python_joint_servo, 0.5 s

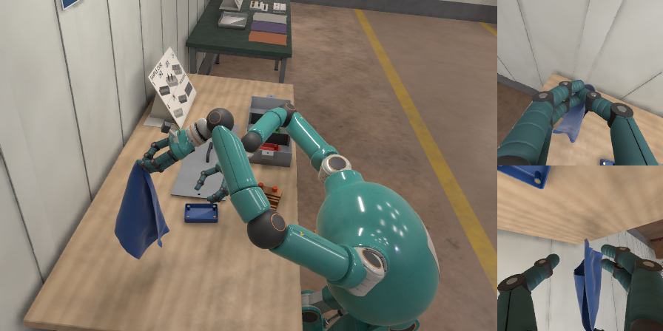R joints 118 87 -68 127 78 -45 -53, 551 -96 183, 60 56 -57, -69 73 0, 59, tips 0 -39 145, 12 37 146, -12 38 147. L joints 148 45 -67 67 -120 93 -22, 696 92 426, 83 13 -55, 26 -95 16, 0, tips 0 4 144, 12 -3 147, -12 -4 146. Torso joints 337. Base. Camera 440 984 1087, -2 -81 -58, -100 -4 8
right.servo_j([2.054, 1.522, -1.182, 2.219, 1.364, -0.780, -0.921])
right.gripper.move(0.059)
right.move_thumb(0.000, -0.039, 0.145)
right.move_index(0.012, 0.037, 0.146)
right.move_middle(-0.012, 0.038, 0.147)
left.servo_j([2.590, 0.788, -1.174, 1.169, -2.099, 1.621, -0.385])
left.gripper.move(0.000)
left.move_thumb(0.000, 0.004, 0.144)
left.move_index(0.012, -0.003, 0.147)
left.move_middle(-0.012, -0.004, 0.146)
torso.move(0.337)
base.move(0.000, 0.000, 0.000)

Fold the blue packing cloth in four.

right.gripper.move(0.060)
right.move_index(0.012, 0.038, 0.146)
right.move_middle(-0.012, 0.037, 0.147)
left.servo_j([2.571, 0.777, -1.120, 1.160, -2.103, 1.633, -0.122])
left.move_thumb(0.000, -0.022, 0.127)
left.move_index(0.012, 0.022, 0.133)
left.move_middle(-0.012, 0.017, 0.134)
